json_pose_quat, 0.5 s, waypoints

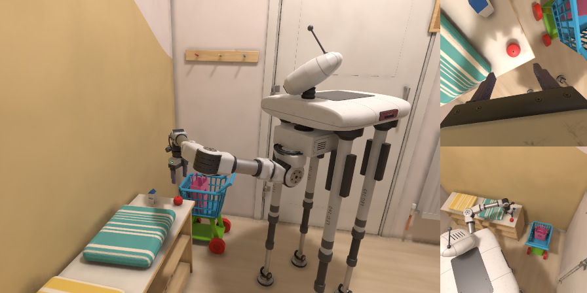R 531 -437 664, 1 0 -100, -88 -47 -1, 80. Camera 1020 661 1259, -52 -78 -33, -84 55 2
{"arm": {"position": [0.531, -0.437, 0.664], "rotation": [0.002, -0.857, 0.515, -0.003], "gripper": 0.080}}

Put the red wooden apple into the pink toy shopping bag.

{"arm": {"position": [0.540, -0.455, 0.557], "rotation": [0.001, -0.900, 0.435, -0.004]}}
